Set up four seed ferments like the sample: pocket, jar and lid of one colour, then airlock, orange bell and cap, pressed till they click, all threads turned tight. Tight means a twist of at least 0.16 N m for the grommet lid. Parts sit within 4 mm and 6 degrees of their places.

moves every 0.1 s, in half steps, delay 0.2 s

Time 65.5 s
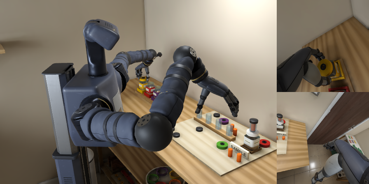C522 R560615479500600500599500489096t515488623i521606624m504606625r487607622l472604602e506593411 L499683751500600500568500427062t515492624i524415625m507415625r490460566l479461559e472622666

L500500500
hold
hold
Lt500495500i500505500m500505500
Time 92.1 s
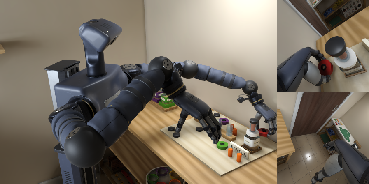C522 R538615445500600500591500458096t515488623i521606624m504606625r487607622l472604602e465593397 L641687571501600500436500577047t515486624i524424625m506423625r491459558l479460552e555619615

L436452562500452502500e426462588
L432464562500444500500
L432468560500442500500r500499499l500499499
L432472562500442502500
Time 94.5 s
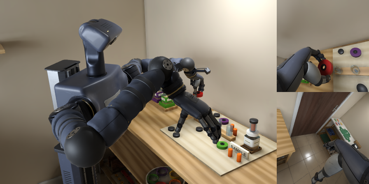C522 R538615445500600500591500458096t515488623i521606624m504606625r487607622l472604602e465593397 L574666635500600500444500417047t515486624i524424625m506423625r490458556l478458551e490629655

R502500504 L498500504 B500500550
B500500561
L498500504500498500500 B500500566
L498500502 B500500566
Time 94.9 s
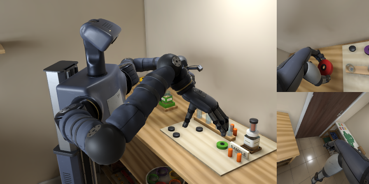C522 R549615459500600500596500471096t515488623i521606624m504606625r487607622l472604602e483593401 L558666652500600500456500410047t515485624i524424625m506423625r490458556l478458551e472629660

L500500500500500500500 B500500561
B500500550
L500498498 B500500536
B500500519
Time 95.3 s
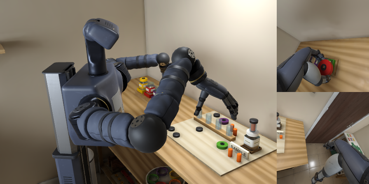C522 R560615479500600500599500489096t515488623i521606624m504606625r487607622l472604602e506593411 L534666671500600500473500404047t515485624i524424625m506423625r490458556l478458551e448629663

R500500496 L502498496
R499500494
L502500496
R500500500
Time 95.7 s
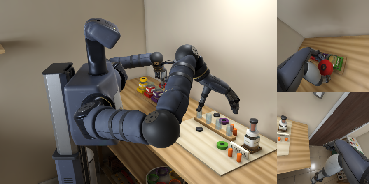C522 R562615483500600500600500492096t515488623i521606624m504606625r487607622l472604602e510593413 L529666674500600500477500403047t515485624i524424625m506423625r490458556l478458551e444629663

hold
hold
hold
L500498502500498500500
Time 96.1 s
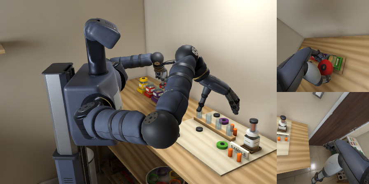C522 R562615483500600500600500492096t515488623i521606624m504606625r487607622l472604602e509593413 L530666674500600500476500403047t515485624i524424625m506423625r490458556l478458551e444629663

L495498516500490500500
L487498533500478500500
L479496554500466500500
L475494572500456500500
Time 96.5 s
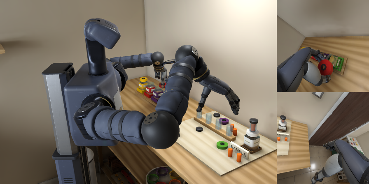C522 R562615483500600500600500492096t515488623i521606624m504606625r487607622l472604602e509593413 L528666677500600500484500401047t515485624i524424625m506423625r490458556l478458551e445628663

L472494582500448500500e516496505
L470494586500446500500e522496506
L470496586502446500500e526496506
L470500588502446500500e530494507
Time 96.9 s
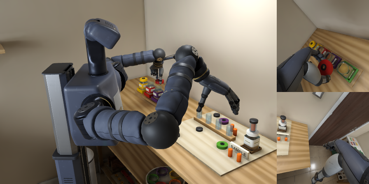C522 R562615483500600500600500492096t515488623i521606624m504606625r487607622l472604602e510593413 L523665694500600499521499402047t515485624i524424625m506423625r490458556l478458551e448628664

L470504588502444500500
L470506586500444500500
L472512584500446502500
L472520582502446502500
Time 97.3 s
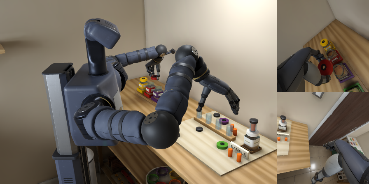C522 R562615483500600500600500492096t515488623i521606624m504606625r487607622l472604602e510593413 L517665711501600500554499416047t515485624i524424625m506423625r490458556l478458551e453626665

L475534572502448500500
L481546558502452500500
L487548535502466500500
L495542514502482500500
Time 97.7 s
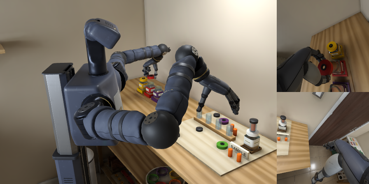C522 R562615483500600500600500492096t515488623i521606624m504606625r487607622l472604602e510593413 L511673729500600499585500447047t515485624i524424625m506423625r490458556l478458551e468619667

L498524502
hold
L500500500
L500500500500500500500
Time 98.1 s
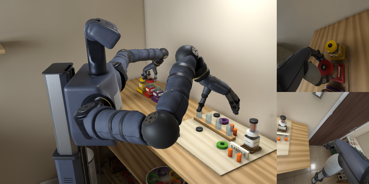C522 R562615483500600500600500492096t515488623i521606624m504606625r487607622l472604602e510593413 L510678731500600500589500454047t515485624i524424625m506423625r490458556l478458551e472618667

hold
L500500500
L500504500
L500508498
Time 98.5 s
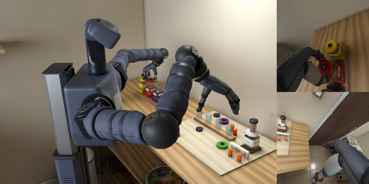C522 R562615483500600500600500492096t515488623i521606624m504606625r487607622l472604602e510593413 L510678731500600500589500454047t515485624i524424625m506423625r490458556l478458551e473618667

L500510498
L500512500
L500512500
L500510500
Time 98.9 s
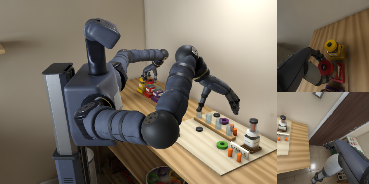C522 R562615483500600500600500492096t515488623i521606624m504606625r487607622l472604602e510593413 L510681731500600500589500454047t515485624i524424625m506423625r490458556l478458551e473618667

L500510500
L500510500
L500508500
L500500500
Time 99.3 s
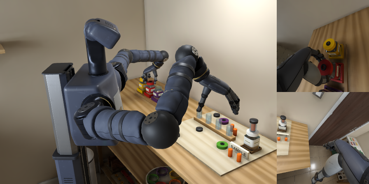C522 R562615483500600500600500492096t515488623i521606624m504606625r487607622l472604602e510593413 L510682731500600500589500454047t515486624i524424625m506424625r490458556l478458551e474618666

hold
hold
hold
L500502500
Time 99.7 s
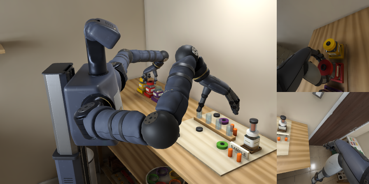C522 R562615483500600500600500492096t515488623i521606624m504606625r487607622l472604602e510593413 L510682731500600500589501454047t515486624i524424625m506424625r490458556l478458551e474618666

hold
hold
L500502500500518498500
L500502500500544498500
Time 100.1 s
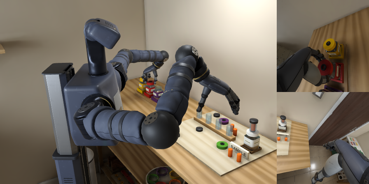C522 R562615483500600500600500492096t515488623i521606624m504606625r487607622l472604602e510593413 L510682731499600500589501454047t515486624i524424625m506424625r490458556l478458551e474618666

L500504502498572500500
L500504502498594500500
L502504502500606498500
L502504502500610498500e396526478
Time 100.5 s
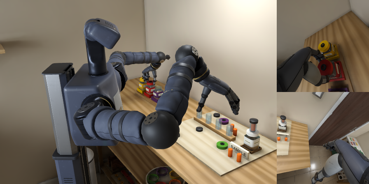C522 R562615482500600500600500492096t515488623i521606624m504606625r487607622l472604602e510593413 L511682731499600500557500418047t515486624i524424625m506424625r490458556l478458551e458622666

L502504500500608500500
L502504500498606500500
L500504500498598500500
L500504500500586498500
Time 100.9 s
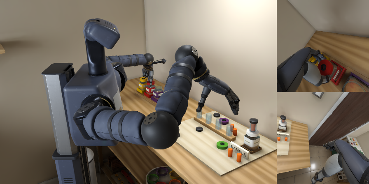C522 R562615483500600500600500492096t515488623i521606624m504606625r487607622l472604602e510593413 L511683731499600500482500402047t515486624i524424625m506424625r490458556l478458551e440625662

L500504500500578498500
L500504500500576500500
L500504500500576500500t501470493i499515497m500515495r500499500e514530501
L500504500498576500500
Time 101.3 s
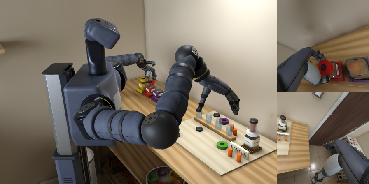C522 R562615482500600500600500492096t515488623i521606624m504606625r487607622l472604602e510593413 L511683731500600501429500429047t515486624i524424625m506424625r490458556l478458551e435626660

L500504500498580500500
L500504500500586502500
L500504498500572500500
L500502500500538500500
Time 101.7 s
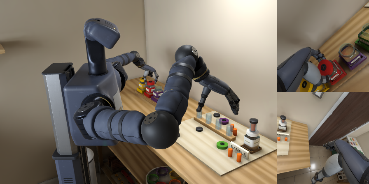C522 R562615482500600500600500492096t515488623i521606624m504606625r487607622l472604602e509593413 L511683730500600500402500480047t515486624i525425625m507424625r490457556l478458551e445631663

L500502500
hold
hold
Lt501483498i498508499m500508498
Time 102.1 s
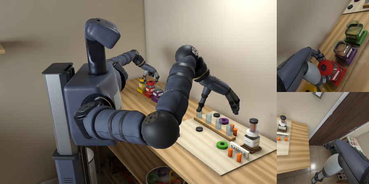C522 R562615483500600500600500492096t515488623i521606624m504606625r487607622l472604602e510593413 L511683730500600500400500497047t514486624i525425625m507424625r490457556l478458551e450631664

Lt500498500i500501500m500501500
L498502500500492500500t500501500i500499500m500499500
L498504500500480500500t500502500i500497500m500498500
L498504500500454502500t501503500i500496500m500497500
L500500502500430502500t501506500i500492500m500493500r500501502l500501501
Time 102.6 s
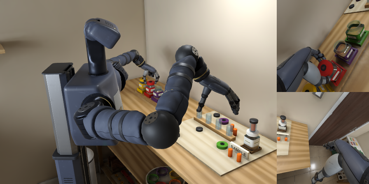C522 R562615483500600500600500492096t515488623i521606624m504606625r487607622l472604602e509593413 L511683730500600500401500490051t513489624i525423625m507422625r490457556l478458551e448631663

L500496500500420498500t501504500i499493500m500493500r500503503l500501503e441482485
L500496498500422498500t501501500m500496500r500502506l501502506
L500498498500426498500i499499500r500501504e474478494
L502500500500426498500r500500503l500500502
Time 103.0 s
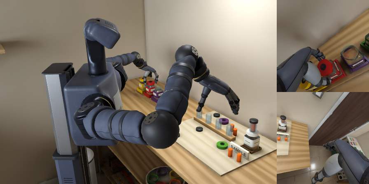C522 R562615483500600500600500492096t515488623i521606624m504606625r487607622l472604602e510593413 L511683731499600500420500440063t515493624i524415625m507415625r490460560l478460554e436627661

L502500502500424500500t500499500r500500502l500500502e508486505
L500500502500422500500r500500502
L500500500500412500500r500500502
L498500500500402500500r500500502l500500502e554492519
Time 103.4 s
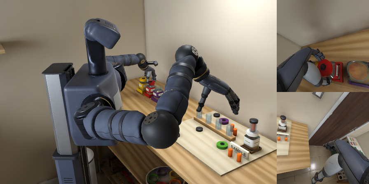C522 R562615483500600500600500492096t515488623i521606624m504606625r487607622l472604602e510593413 L511683731500600500464500407062t515492624i524415625m507415625r490460563l478461557e437624661

L500498500500396500500r500500502
L500498502500396500500
L500500500500396500500
L498500498498396500500l501500500
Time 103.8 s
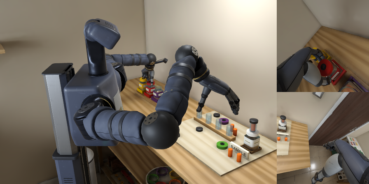C522 R562615483500600500600500492096t515488623i521606624m504606625r487607622l472604602e510593413 L511683731500600500537500407062t515492624i524415625m507415625r490460566l478461559e451622665

L498500498498396502500
L500498498498406502500
L502498498500444500500
L500498498500480500500
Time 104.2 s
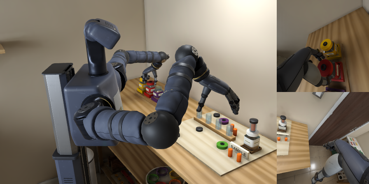C522 R562615483500600500600500492096t515488623i521606624m504606625r487607622l472604602e510593413 L510683731500600500590500457062t515492624i524415625m507415625r490460566l479461559e475618666

hold
L498498500
Lt500495500i500505500m500505500
Lt500494500i500507500m500507500
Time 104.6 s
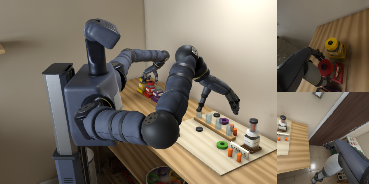C522 R562615483500600500600500492096t515488623i521606624m504606625r487607622l472604602e510593413 L510683730500600500594500465062t515492624i524415625m507415625r490460566l479461559e478617666

Lt500492500i500504500m499504500r500500499
Lt500497500i500503500m500503500r500500501
Lt500501500i500505500m500500501
Lt500499500i500501500
Lt501486498i499505499m500506498r500500498l500500499
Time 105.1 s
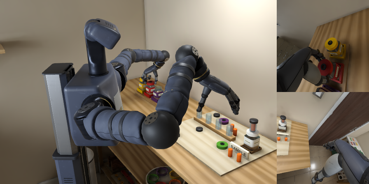C522 R562615483500600500600500492096t515488623i521606624m504606625r487607622l472604602e510593413 L511683730500600500594500465052t515488625i524422626m506420626r490460566l479461559e478617666

Lt502475496i499510499m499511497r500500497l500500497
L500500500500506500500t502470494i499514498m499513497
L498500500500526500500t502472494m500512497r500500497l501500497
L498500500500550500500t502471493i499516497m500515496r500500497
L498502500500572500500r500500497l501499498e411520502
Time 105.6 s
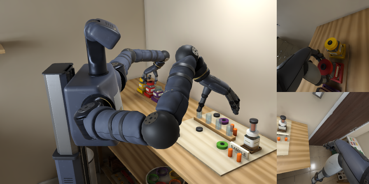C522 R562615483500600500600500492096t515488623i521606624m504606625r487607622l472604602e510593413 L511683730500600500592500461047t515484624i524422625m506422625r490460564l479461557e475617666

L498502500500588500500i498516497r500500497l500500498
L500502500500596498500l500500498
L500502500500598500500r500500497l500500498
L500502500500598500500e411518480
